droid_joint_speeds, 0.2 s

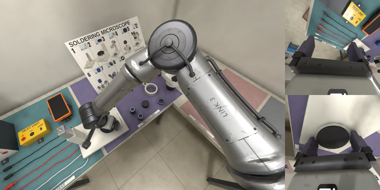R joints 109 -3 -127 100 -80 55 -49, 442 61 37, 10 -6 -99, 59 80 1, 94. L joints 104 73 -86 101 97 -106 63, 460 459 254, 0 0 -100, 56 -83 0, 94. Torso joints 223. Base. Camera 222 -28 575, 48 -22 -85, -42 -91 0

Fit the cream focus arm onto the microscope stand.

[0.03, 0.01, 0.03, 0.02, 0.03, 0.02, -0.01, 0.00, 0.00, 0.00, 0.00, 0.00, 0.00, 0.00, 0.00, 0.00, 0.001, 0.000, 0.000, 0.00]
